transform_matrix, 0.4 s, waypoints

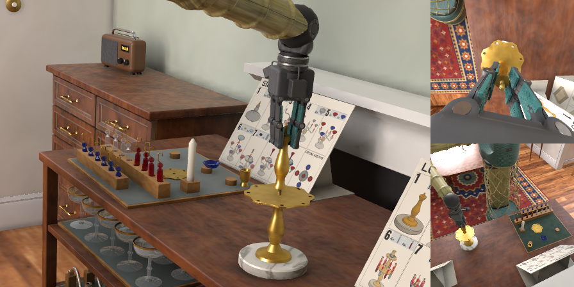R 744 -555 288, -1 1 -100, 97 -25 -1, 22. Base. Camera -111 -1728 657, 49 83 -26, 87 -49 7
matrix: 0.250 0.968 -0.009 0.744 0.968 -0.250 0.005 -0.555 0.003 -0.010 -1.000 0.288; gripper: 0.022
base: 0.000 0.000 0.000

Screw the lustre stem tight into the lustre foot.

matrix: 0.250 0.968 -0.003 0.744 0.968 -0.250 0.002 -0.558 0.001 -0.003 -1.000 0.286; gripper: 0.000
